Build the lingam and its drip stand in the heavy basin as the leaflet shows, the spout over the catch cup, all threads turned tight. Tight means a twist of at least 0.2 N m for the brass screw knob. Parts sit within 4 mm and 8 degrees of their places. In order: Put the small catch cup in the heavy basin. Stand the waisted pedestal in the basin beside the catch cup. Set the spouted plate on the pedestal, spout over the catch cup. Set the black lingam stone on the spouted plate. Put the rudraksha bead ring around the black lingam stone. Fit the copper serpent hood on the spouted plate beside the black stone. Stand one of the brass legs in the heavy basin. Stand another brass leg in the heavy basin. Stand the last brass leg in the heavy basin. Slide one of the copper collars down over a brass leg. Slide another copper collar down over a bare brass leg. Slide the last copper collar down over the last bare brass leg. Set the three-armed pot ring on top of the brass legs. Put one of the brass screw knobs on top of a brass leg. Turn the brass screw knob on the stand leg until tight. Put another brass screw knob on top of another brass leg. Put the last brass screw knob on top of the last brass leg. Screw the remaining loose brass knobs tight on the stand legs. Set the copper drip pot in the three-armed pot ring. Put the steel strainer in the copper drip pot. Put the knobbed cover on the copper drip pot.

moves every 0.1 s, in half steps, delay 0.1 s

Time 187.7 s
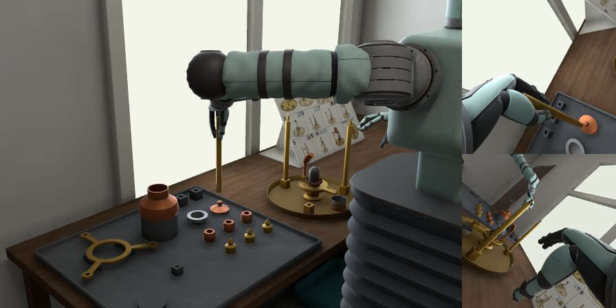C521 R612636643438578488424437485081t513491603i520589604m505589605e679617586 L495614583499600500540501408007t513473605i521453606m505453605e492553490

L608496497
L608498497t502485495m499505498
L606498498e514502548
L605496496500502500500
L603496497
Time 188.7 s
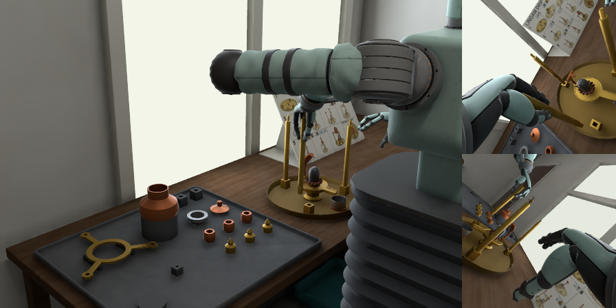C521 R612636643438578488424437485081t513491603i520589604m505589605e679617586 L550615583500600500539500408007t512472604i521453606m505453605e502557515

L519524497
L508518497
L502512496
hold
hold
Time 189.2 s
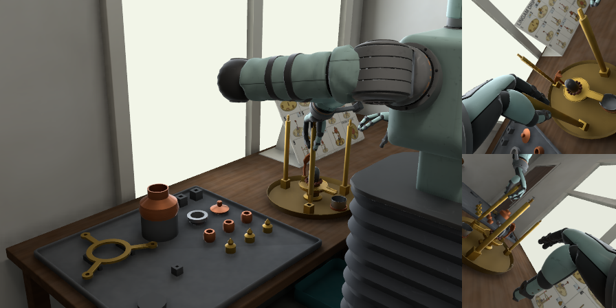C521 R612636643438578488424437485081t513491603i520589604m505589605e679617586 L556621583500600500538500408007t512472604i521453606m505453605e505562518

hold
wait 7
Lt501485495i497511496
hold
hold
hold
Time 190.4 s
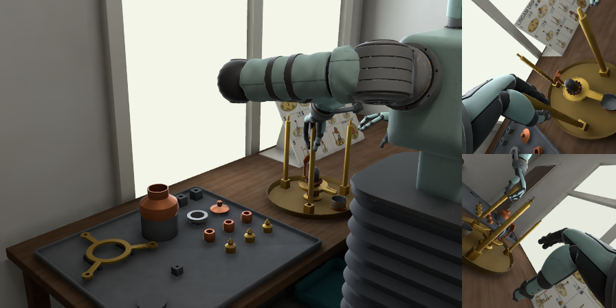C521 R612636643438578488424437485081t513491603i520589604m505589605e679617586 L556621583500600500538500408007t511472604i520453606m505453605e505562518

hold
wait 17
Lt503485495
hold
hold
hold
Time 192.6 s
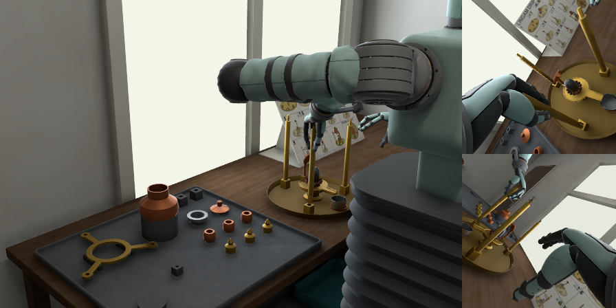C521 R612636643438578488424437485081t513491603i520589604m505589605e679617586 L556621583500600500538500408007t511472604i520453606m505453605e505562518

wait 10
L500496496503500501500
L500498496
L498500494504500500500
L498498494504500500500
L500498493504500500500
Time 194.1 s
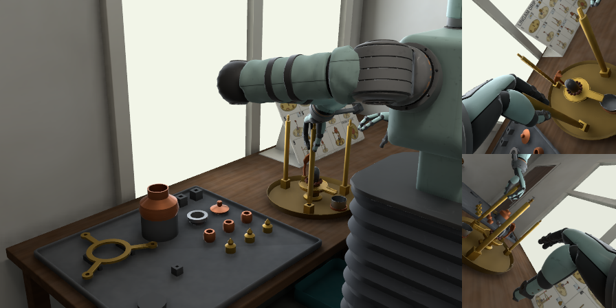C521 R612636643438578488424437485081t513491603i520589604m505589605e679617586 L555622583500600502538502408007t511472604i520453606m505453605e504563517

hold
L500498496t504485495i498512495m501505498
hold
hold
hold
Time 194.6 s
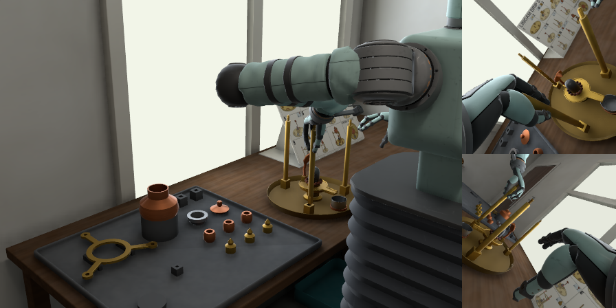C521 R612636643438578488424437485081t513491603i520589604m505589605e679617586 L555622582500600504538503408006t512472604i522454606m506453606e504564516

hold
hold
hold
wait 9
Lt505485495i495511495
hold
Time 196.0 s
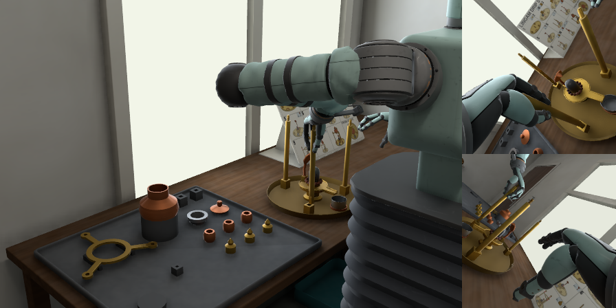C521 R612636643438578488424437485081t513491603i520589604m505589605e679617586 L555622582500600504538503408006t512472604i522455606m506453606e504564517

hold
hold
hold
hold
hold
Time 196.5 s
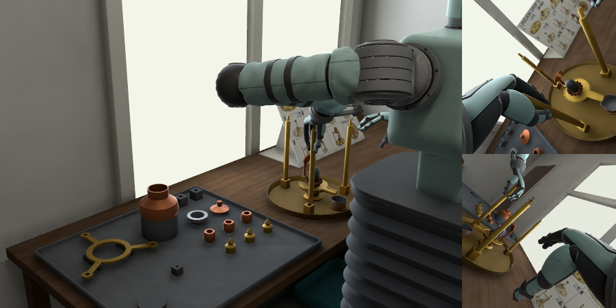C521 R612636643438578488424437485081t513491603i520589604m505589605e679617586 L555622582500600504538503408007t514473605i519453606m506453605e504564517

hold
Lt501485495i498512495
hold
hold
hold
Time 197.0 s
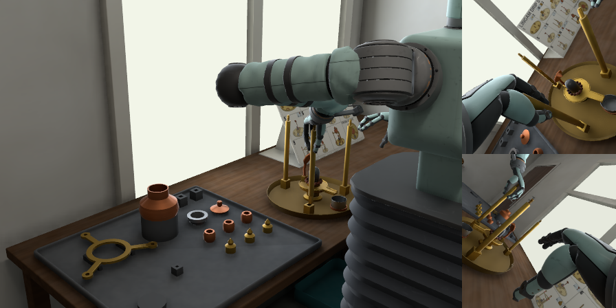C521 R612636643438578488424437485081t513491603i520589604m505589605e679617586 L555622582500600504538503408007t514473605i520453606m506453605e504564517

hold
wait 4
Lt500485495m499504498
hold
L495498496
L492498495
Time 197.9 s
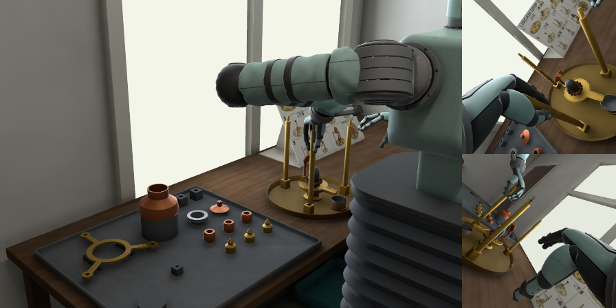C521 R612636643438578488424437485081t513491603i520589604m505589605e679617586 L555622582500600504538503408007t512472605i520453606m505453606e504564517

L495500496502500499500
L500502496
L501504497
L501506497e502500503
L501496497
